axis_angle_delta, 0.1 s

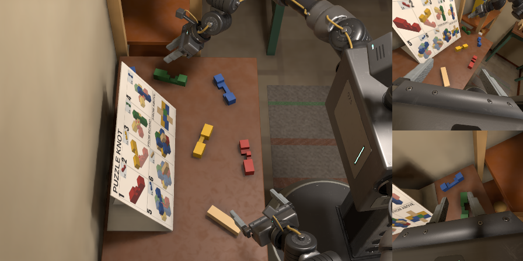R 568 -442 957, 69 -7 -72, -25 -96 -15, 46. L 417 150 1063, 30 -81 -51, -93 -36 1, 110. Base. Camera 657 687 2440, -8 -49 -87, -99 14 1

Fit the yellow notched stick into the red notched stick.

right position: 1.4 0.0 -4.1; rotation: -0.17 0.86 -0.48 10.5
left position: 0.0 0.1 -0.1; rotation: -0.86 0.17 -0.48 0.1
base: 0.0 0.0 0.0
